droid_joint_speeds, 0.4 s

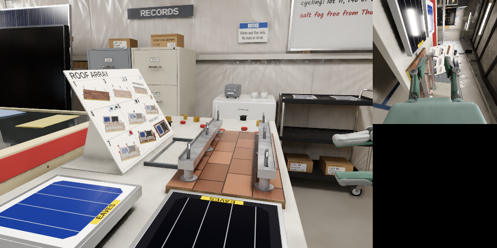R joints -20 92 26 27 79 -76 5, 514 395 1027, -8 98 -17, -1 17 99, 44. Torso joints 557. Base. Camera 106 475 1157, 90 37 -22, 38 -93 0

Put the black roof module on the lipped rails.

[0.00, 0.00, 0.000, 0.000, 0.00, 0.00, 0.00, 0.54, 0.000, -0.130, -0.014, 0.046]
